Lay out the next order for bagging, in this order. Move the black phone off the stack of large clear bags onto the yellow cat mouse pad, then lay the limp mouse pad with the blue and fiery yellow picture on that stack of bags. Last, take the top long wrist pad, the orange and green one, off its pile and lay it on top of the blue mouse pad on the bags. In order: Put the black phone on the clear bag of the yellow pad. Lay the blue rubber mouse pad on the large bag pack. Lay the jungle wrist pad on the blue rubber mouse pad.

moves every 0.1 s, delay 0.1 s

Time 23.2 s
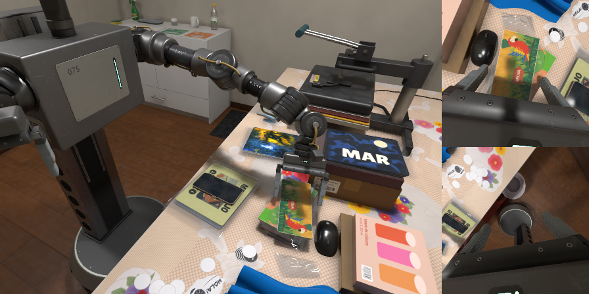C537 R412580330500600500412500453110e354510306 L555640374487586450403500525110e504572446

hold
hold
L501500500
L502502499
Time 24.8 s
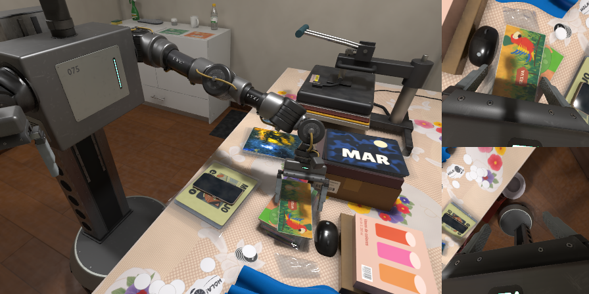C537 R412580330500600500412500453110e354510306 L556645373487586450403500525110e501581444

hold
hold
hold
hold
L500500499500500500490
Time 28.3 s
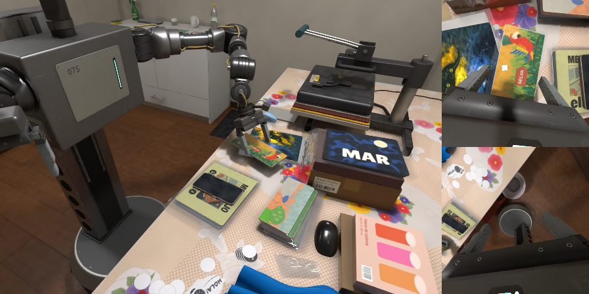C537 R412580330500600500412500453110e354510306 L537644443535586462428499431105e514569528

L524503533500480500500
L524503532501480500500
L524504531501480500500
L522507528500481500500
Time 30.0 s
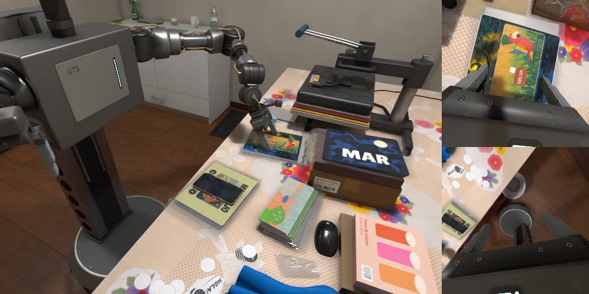C537 R412580330500600500412500453110e354510306 L554653463548586482465500406110e512572534

L500496500
L500489500
L499479500
L496470502
L492462504
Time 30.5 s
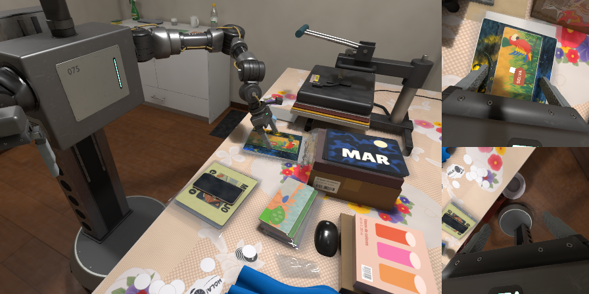C537 R412580330500600500412500453110e354510306 L554648463548586482465499406110e511569535

L488458506
L488461507
L490468505
L494482504
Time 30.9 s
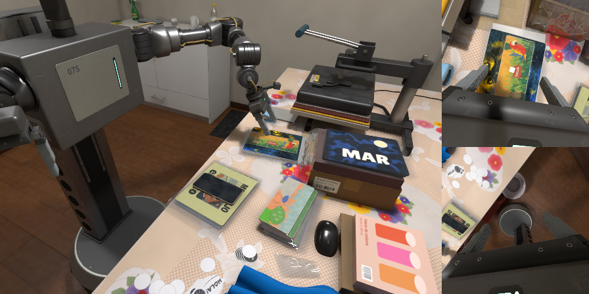C537 R412580330500600500412500453110e354510306 L550634465548586481465499406110e510563537

L497492501
hold
hold
hold
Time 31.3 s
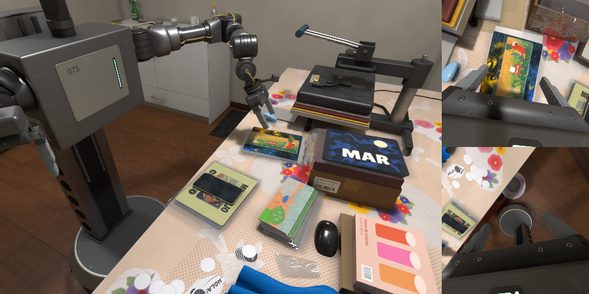C537 R412580330500600500412500453110e354510306 L548629466548586482465499406110e510560538

hold
hold
hold
hold
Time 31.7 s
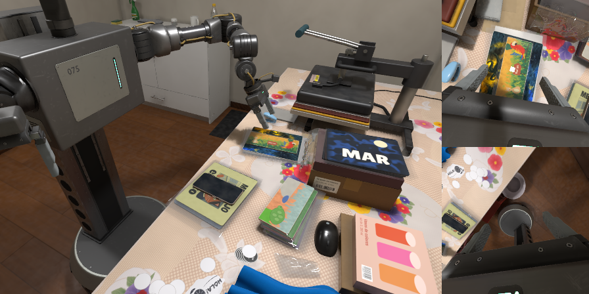C537 R412580330500600500412500453110e354510306 L548629466548586482465499406110e510560538

hold
hold
hold
hold
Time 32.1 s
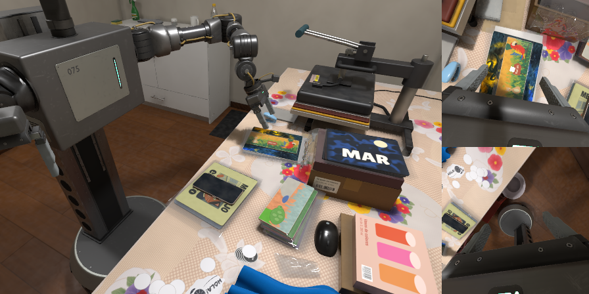C537 R412580330500600500412500453110e354510306 L548629466548586482465499406110e510560538

done
